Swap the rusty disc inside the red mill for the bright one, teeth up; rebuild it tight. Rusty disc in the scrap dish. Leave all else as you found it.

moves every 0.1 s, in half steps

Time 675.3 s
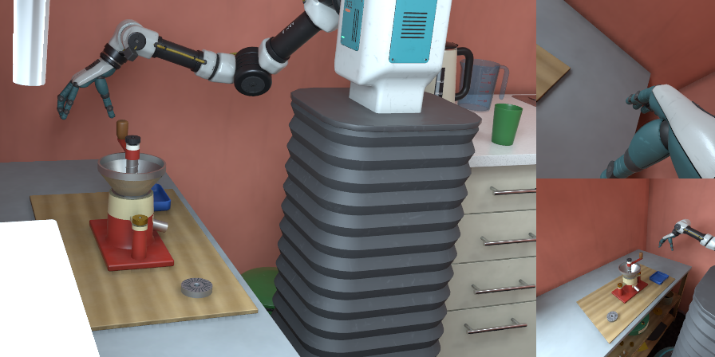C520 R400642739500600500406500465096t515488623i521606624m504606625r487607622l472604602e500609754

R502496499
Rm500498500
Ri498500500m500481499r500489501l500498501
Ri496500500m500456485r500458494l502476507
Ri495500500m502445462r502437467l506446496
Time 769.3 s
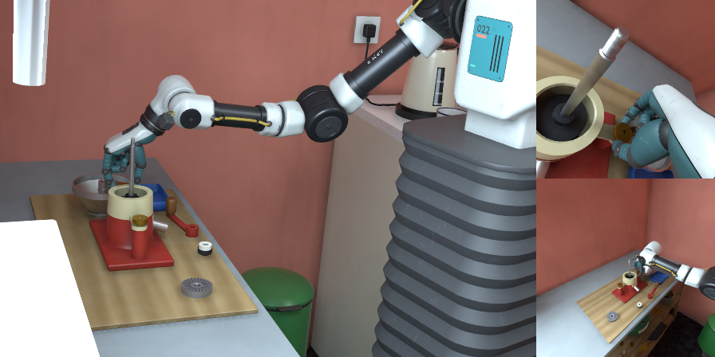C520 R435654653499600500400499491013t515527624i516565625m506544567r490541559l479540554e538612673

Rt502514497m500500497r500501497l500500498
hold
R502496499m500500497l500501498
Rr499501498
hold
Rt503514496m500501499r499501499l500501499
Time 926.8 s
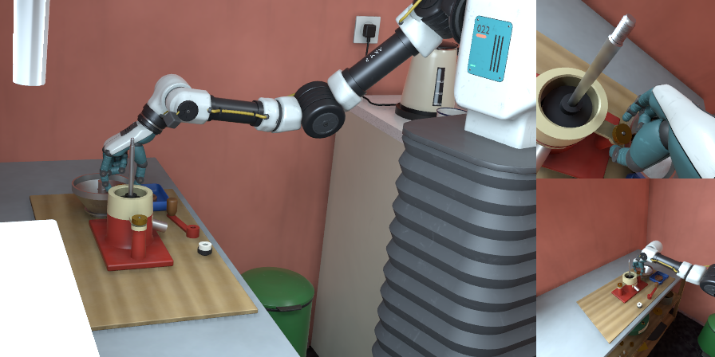C520 R435655652500600500403500474026t515518624i515575625m507544570r491540562l478540555e537611676

Rm500500505r500500502l500500502
Rr499500502
Rl500500502
Rr500500502
Rr500500502l500500502
hold
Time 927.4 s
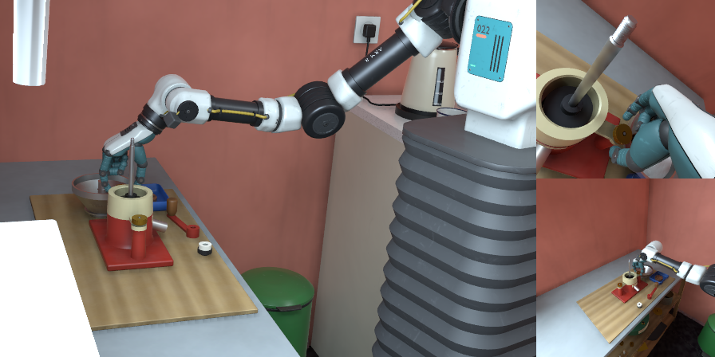C520 R435655652500600500404500474026t515518624i515575625m507544574r490540565l478540559e537611675

Rm499500501
Rl501499501
Rr500500501
hold
R503496501
R502498504499500503500
R501498506
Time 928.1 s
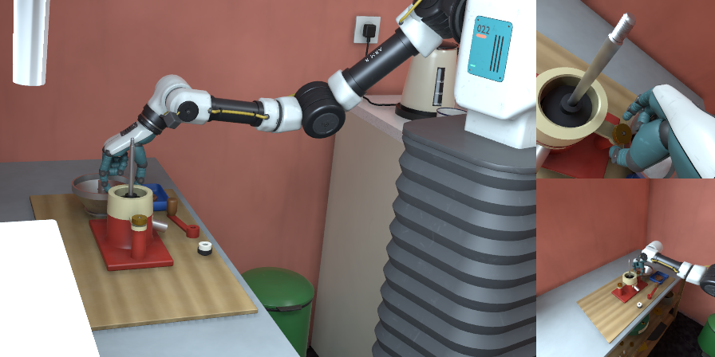C520 R435655653500600500404499474026t515518624i515576625m506544574r490540566l479539560e537611676

hold
hold
hold
R504494498t500506500i500495500
R504492498502500499500t500512500i500489500
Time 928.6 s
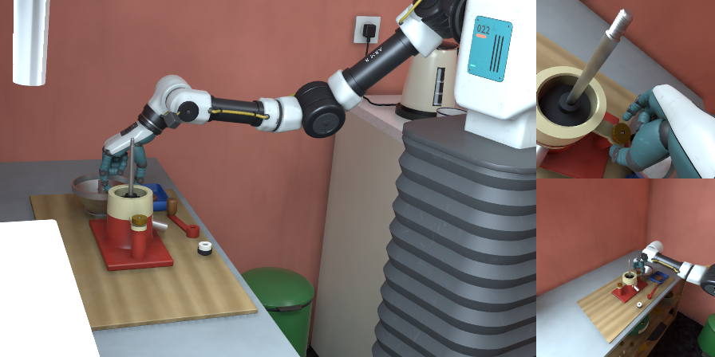C520 R435655653499600500404499474023t515521624i515573625m506544574r490540566l479539560e537611676

Rt500512500i500489500
Rt500504500i500494500
Rt500503499i500498499m500500499r500501499l500500499
R502496499500504500500t501511496i502490496m501500497r500500497l500500497
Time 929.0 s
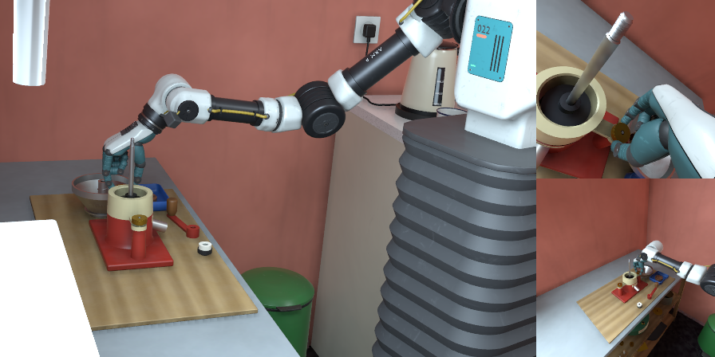C520 R435655653500600500403500474014t515526625i516566625m506544574r490540566l479539559e537611676

R502496499500520500500t501519494i502483494l501500497
R502496499500536500500t501519494m500500497r500500497
R502494499500546500500t501520494i502483495m500500497r500500497l501501497
R503494501500550500500t503520494m500500497r500500497
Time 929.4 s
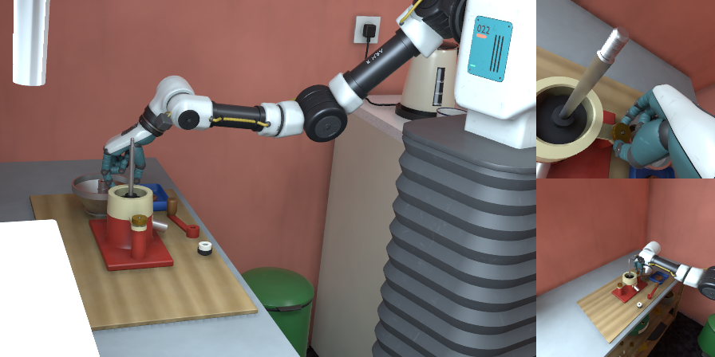C520 R435655653501600500400501498011t512528624i516564624m506544570r490540562l479540555e538612672

R502494499501550502500t504517495i502487496m500500497r500500497
R502494499501548502500t506515496i501489497m500500497r500500497l500500498
R502494499500536500500t507517495i501487496m500500497l500500498
R502496499500526500500t509520494i502485495m500500497r500501497l500500498
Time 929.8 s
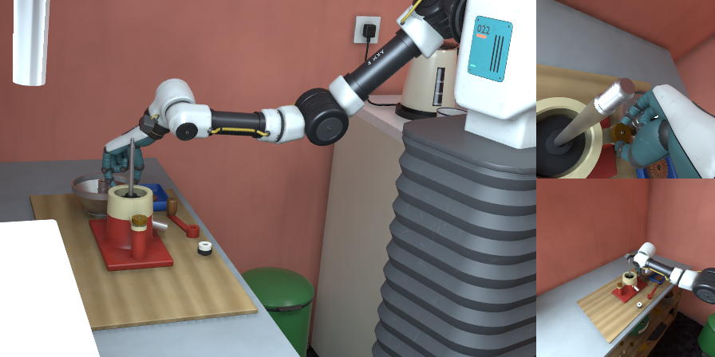C520 R435655653500600500404500527011t511528623i516564624m507544566r490540559l479540553e538612666

R502496499500518500500i502484495m500500497l500501498
R504494500500518500500t510521494
R504496498500516500500m500501498r499501499
R504496498500518500500
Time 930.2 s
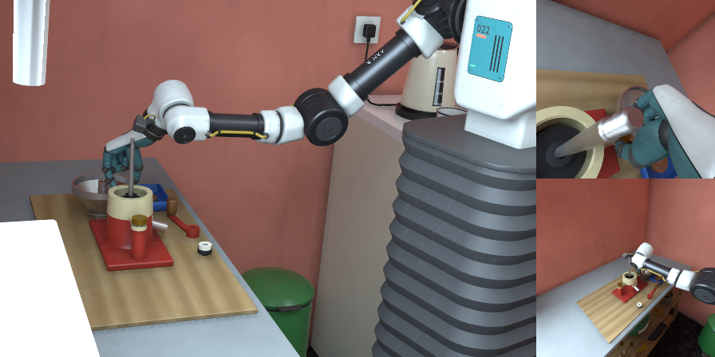C520 R435655653500600500407500538011t510528623i517564625m507544563r490541557l479541551e537611663

R502496499500530500500t512520494r500502499l500501499
R503496501500542500500
R504496498502550499500
R504496498502548499500t514521494
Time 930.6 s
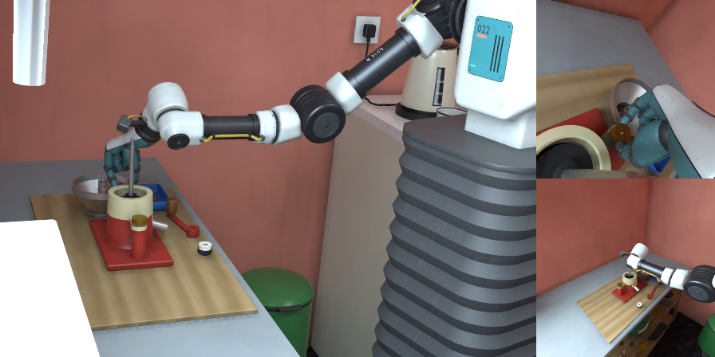C520 R435655653500600500421500562011t509528623i517564625m507545563r490543556l478542551e534608657

R504496498500532500500
R504496500500514500500t516521493r499501500
hold
hold
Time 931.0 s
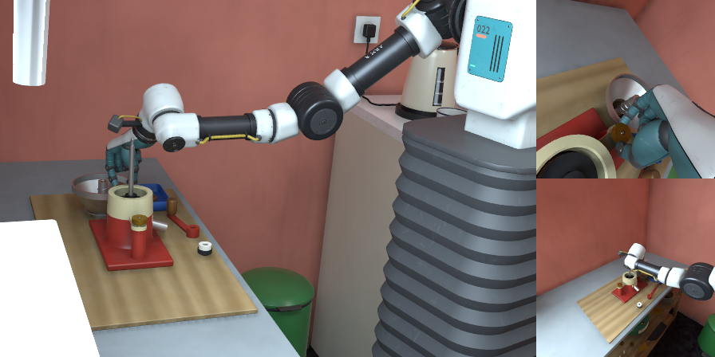C520 R435655654501600500427500569011t511528623i517564625m507545563r490543556l478542550e533606654

hold
Rt514520494i501484495
hold
hold
hold
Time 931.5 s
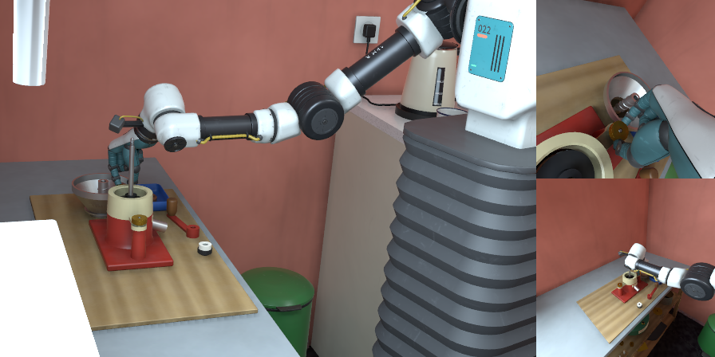C520 R436655654501600501428500569011t514529624i515564625m507545563r490543556l478542550e533606654

R498494494499498503500t508512497i501491497
Rt501502500i500498500
Rt500498500i500502500
R498496494t501496500i500504500
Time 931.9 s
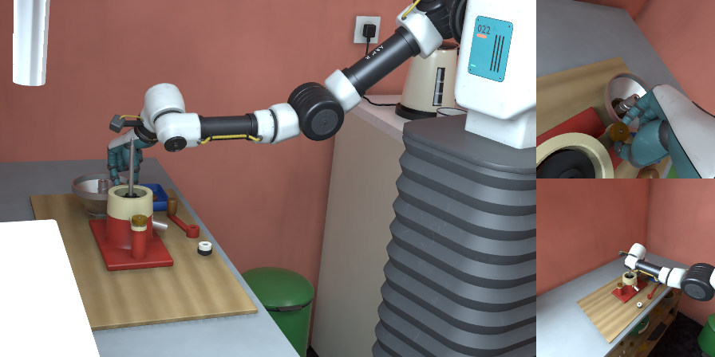C520 R436655654500600500427500568014t512526624i515566625m507545563r490543556l478542550e533606654

R498496496500500500500t502492500i500508500m500500502r500499501l500499501
Rt503492500i500509500m500499506r500500503l501497503
Ri500506500m500498507r500499504l500499504
Rt501498500m500499507r501497505l500499503
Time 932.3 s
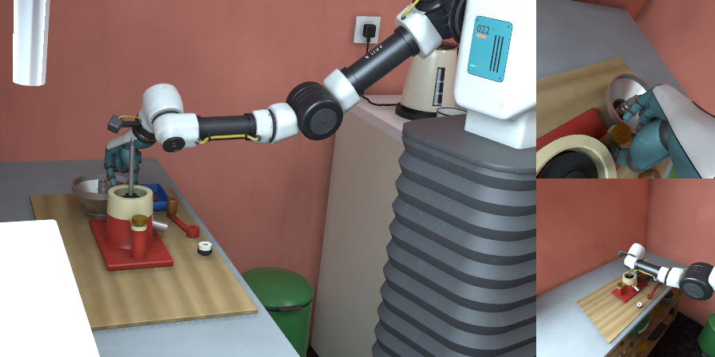C520 R435655653500600500427500568026t515518624i515575625m507543569r490542559l478540554e533606654

R504490500m500500506r500498506l501499505
R504476498500502500500l501499504
R500464504498500501500t500502500r500500504l501500504
R490462517493490505500t501508499i501493499m499500500r500500501l500500501
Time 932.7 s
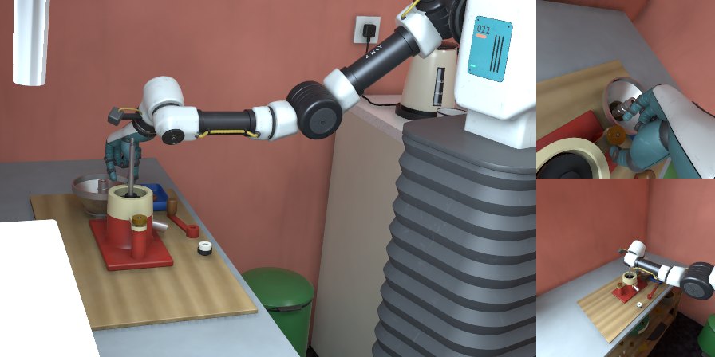C520 R435650654500600499427500568025t515520624i515575625m507544574r490540565l479539559e532606655

R483472531489480509500t500501500i500499500m500500501r500500501l500500501
R478484544484472513500t501508499i501492499m500500499r500500499l500500499
R474494550482468514500t500499501i500500501m500500501r500500501l500500501
R472504551480464513500t500508499i501492499m500500499r500500499l500500499
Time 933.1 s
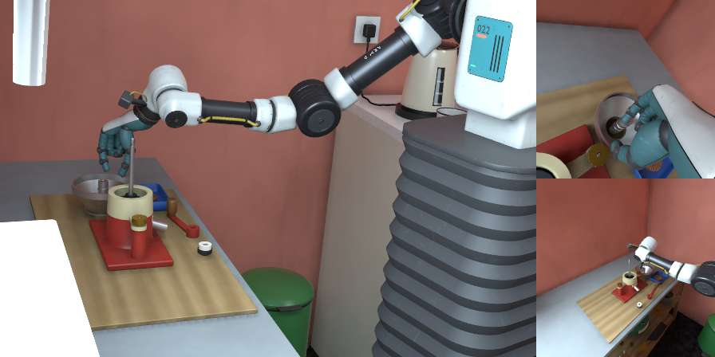C520 R429648662493599488415500553017t516525624i516570625m506543574r490540566l478539559e533608668

R473510549480464513500t499497501i499503501m500500501r500500501l500500501
R472516547479464511500
R475518543480468509500
R481516537482474508500
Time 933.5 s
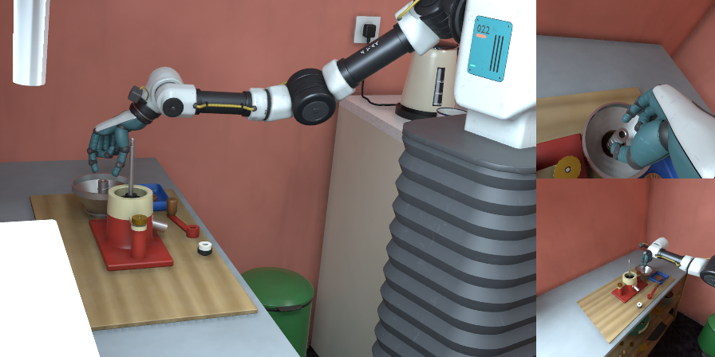C520 R423652671492596472405501531020t515523624i515572626m506543574r490540566l478539559e532605680

R489512524487482506500t500499500
R497504512
hold
hold
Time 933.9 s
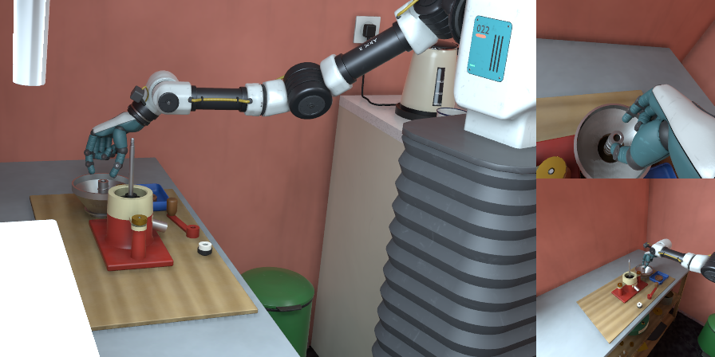C520 R421654673492594467403500525020t515522624i515572626m506543574r490540566l478539559e531602682

hold
hold
R504506498498500501500
R505518496
R507528495
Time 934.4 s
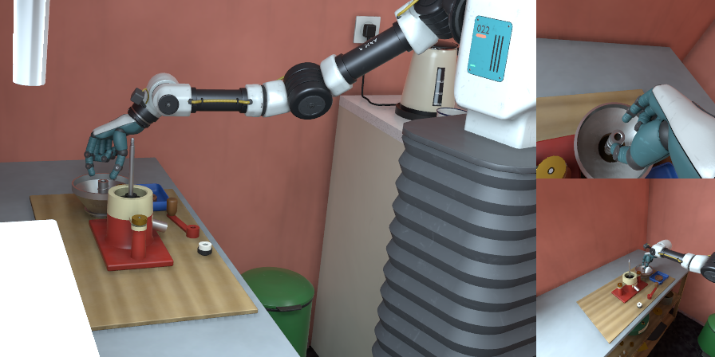C520 R422656673492594467403500525020t515522624i515572626m506543574r490540566l478539559e530602682

R506528498499500503500
R504524500
R504518500
R504508498
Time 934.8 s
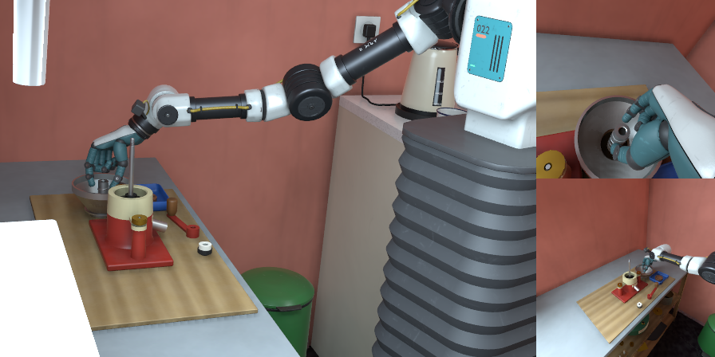C520 R422662672491594466403500525020t515522624i515572626m506543574r490540566l478539559e530602680

hold
hold
Rt500506500i500493500
Rt500512500i500487500
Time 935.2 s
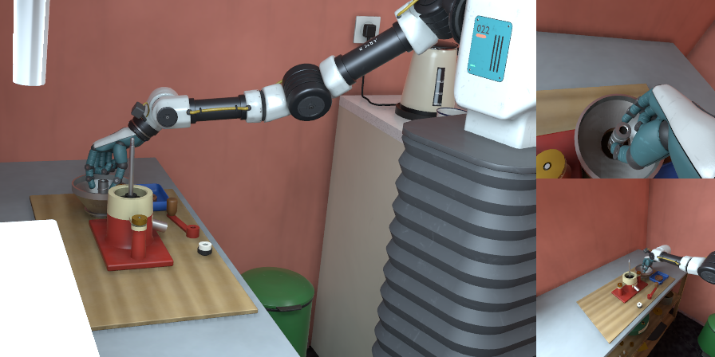C520 R422662672491594466403500525016t515525624i515569626m506543574r490540566l478539559e530602679

Rt500512500i501487500
Rt500503499i500496499
Rt501507498i501492497m500500498r500500498l501500499
Rt501514495i502487495m500500497r500500497l501500497
